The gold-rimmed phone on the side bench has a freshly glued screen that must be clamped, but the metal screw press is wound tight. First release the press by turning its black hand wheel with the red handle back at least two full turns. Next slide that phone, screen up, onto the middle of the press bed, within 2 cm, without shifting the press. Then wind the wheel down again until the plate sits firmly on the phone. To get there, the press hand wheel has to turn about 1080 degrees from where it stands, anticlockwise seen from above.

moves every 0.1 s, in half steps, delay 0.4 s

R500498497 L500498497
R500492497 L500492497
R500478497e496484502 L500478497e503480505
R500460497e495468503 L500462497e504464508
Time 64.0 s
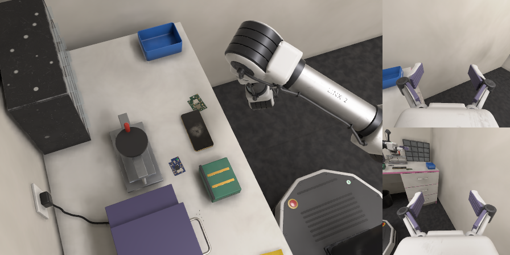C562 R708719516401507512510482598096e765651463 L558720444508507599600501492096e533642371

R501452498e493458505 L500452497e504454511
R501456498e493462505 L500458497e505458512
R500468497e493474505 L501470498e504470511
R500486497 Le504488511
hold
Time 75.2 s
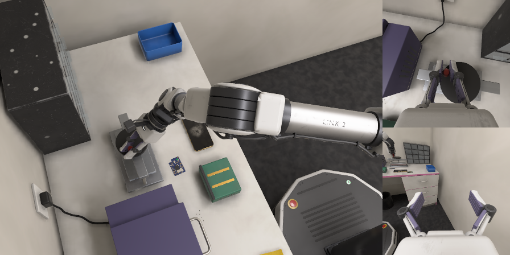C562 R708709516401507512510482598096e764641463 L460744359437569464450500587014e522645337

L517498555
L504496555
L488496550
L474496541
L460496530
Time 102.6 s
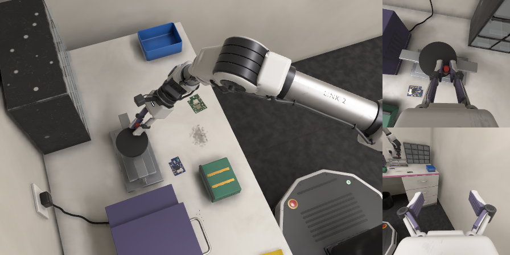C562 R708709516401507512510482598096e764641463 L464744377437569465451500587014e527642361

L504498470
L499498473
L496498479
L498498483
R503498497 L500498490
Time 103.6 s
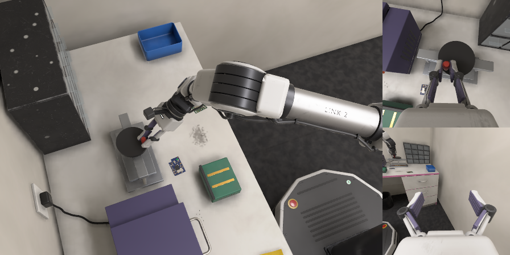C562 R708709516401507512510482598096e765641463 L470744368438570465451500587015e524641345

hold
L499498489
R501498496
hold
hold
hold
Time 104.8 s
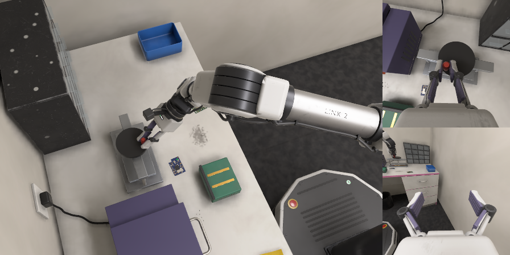C562 R708709516401507512510482598096e765641463 L469744367438570464450500587019e523641345

L518492510
L534486515500500500523
L549482522
L558482527500500500524
L568486530
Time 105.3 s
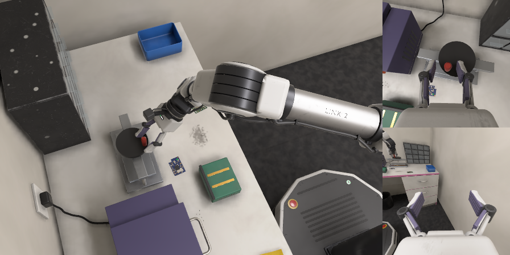C562 R708709516401507512510482598096e765641463 L471744367438570464450500587050e524641346

R503500500 L574490529500500500512
L571494524
L562498519500500500504
L547500512
L531500510
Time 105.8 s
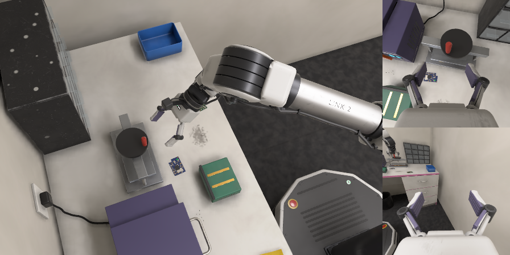C562 R708709516401507512510482598096e765641463 L485740375437569464450500587092e527635354

L515498504
hold
hold
hold
hold
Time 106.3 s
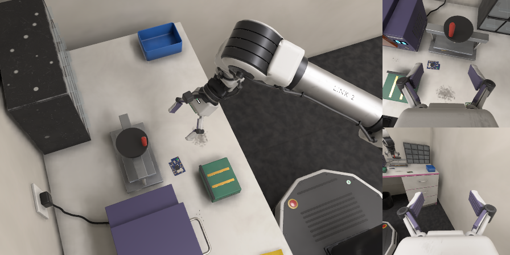C562 R708709516401507512510482598096e765641463 L496740379437569464450500587096e530632363

hold
hold
hold
hold
hold
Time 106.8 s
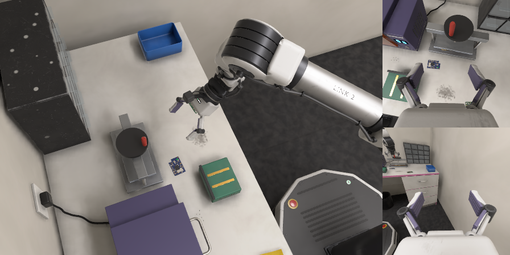C562 R708709516401507512510482598096e765641463 L496740379437569464450500587096e530632362

hold
hold
hold
hold
hold
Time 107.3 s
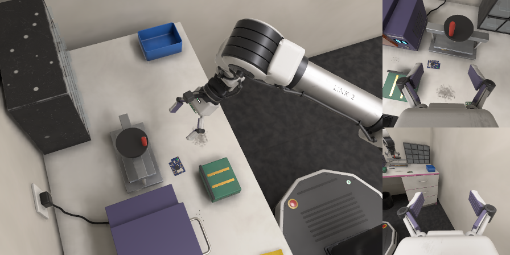C562 R708709516401507512510482598096e765641463 L496740379437569464450500587096e530632362

done
